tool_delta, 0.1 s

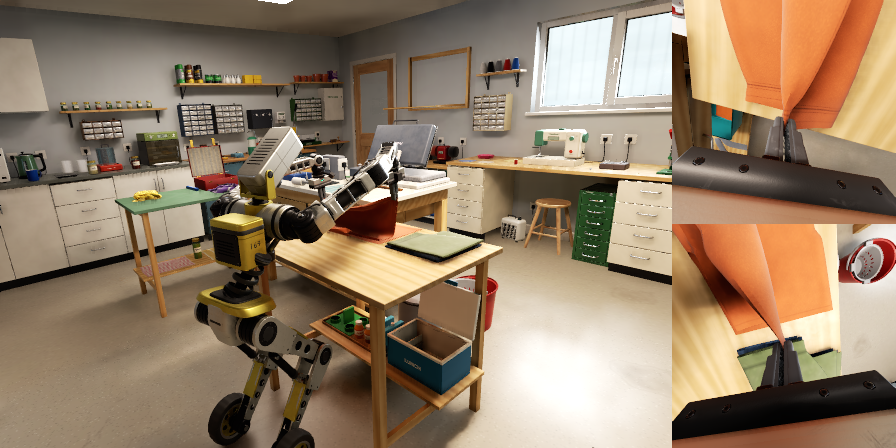R 235 364 1662, 11 99 10, 76 -15 63, 3. L -88 425 1968, 11 99 9, -77 14 -62, 4. Base. Camera 549, -1 27 96, 100 5 0

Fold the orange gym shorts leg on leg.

R500513517496500499497 L500492510503500500496
